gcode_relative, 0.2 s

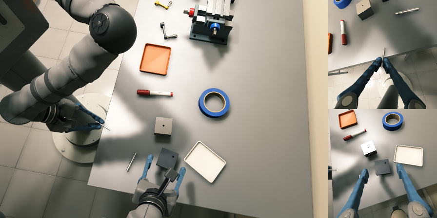R 635 -27 83, -10 60 -80, 99 17 1, 90. L 350 -13 7, 50 34 -80, 1 -92 -39, 4. Camera 629 -73 748, -13 29 -95, 86 51 4

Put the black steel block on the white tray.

T1 G91 G1 X0.3 Y0.9 Z1.0
T2 G91 G1 X16.4 Y6.9 Z13.2 A0.0 B0.0 C0.5 S0.4
